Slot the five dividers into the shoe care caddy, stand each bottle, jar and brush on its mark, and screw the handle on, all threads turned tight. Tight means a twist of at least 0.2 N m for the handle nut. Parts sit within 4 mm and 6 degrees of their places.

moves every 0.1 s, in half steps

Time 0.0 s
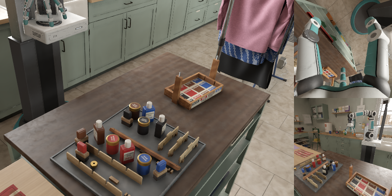C535 R396614559500600500557500582158t500410647i585472647m553573647r447573647l415472647e370544657

hold
R498496501
R498486501e500486500
R500472500e500470500
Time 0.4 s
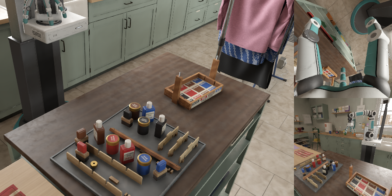C535 R396612559500600500557500582158t500410647i585472647m553573647r447573647l415472647e370543657

R500460500e500460500
R498450501e500458500
R498448501e500458500
R498454501e500458500
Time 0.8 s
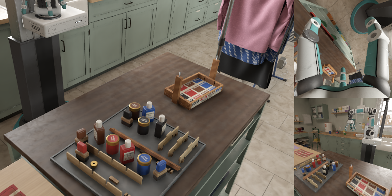C535 R396602559500600500557500582158t500410647i585472647m553573647r447573647l415472647e370534657

R500456500e500458500
R500456500e500458500
R498458501e500458500
R498460501e500458500
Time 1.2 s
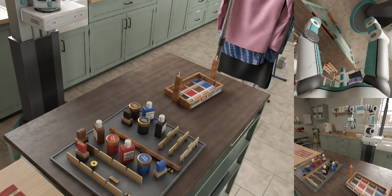C535 R396592559500600500557500582158t500410647i585472647m553573647r447573647l415472647e370525657

R498458501e500458500
R500456500e500458500
R499458498e500458500
R497458499e500458500
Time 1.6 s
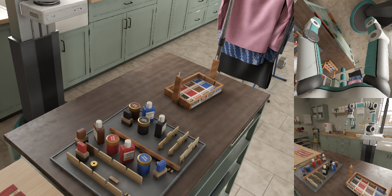C535 R396583559500600500557500582158t500410647i585472647m553573647r447573647l415472647e370516657

R498462501e500458500
R498472501e500460500
hold
hold
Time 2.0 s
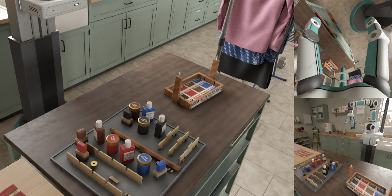C535 R396579559500600500557500582158t500410647i585472647m553573647r447573647l415472647e370508657

hold
R500496500
hold
hold
Ri503499499l497499499
